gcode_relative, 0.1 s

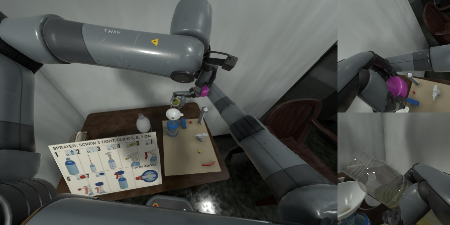R 622 32 177, -51 45 -74, 44 87 23, 12, tips 17 16 122, 24 50 124, 6 38 120, -12 42 118. L 467 -78 434, 0 -1 -100, -84 54 -1, 38, tips 17 -20 123, 26 -75 125, 6 -74 124, -14 -43 56. Base. Head 6 49. Camera 129 8 681, 66 7 -75, 10 -100 0

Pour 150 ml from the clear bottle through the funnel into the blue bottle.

T1 G91 G1 X0.0 Y0.0 Z0.0 A0.0 B0.0 C0.0 S0.0
T2 G91 G1 X0.0 Y0.0 Z0.0 A0.0 B0.0 C0.0 S23.5
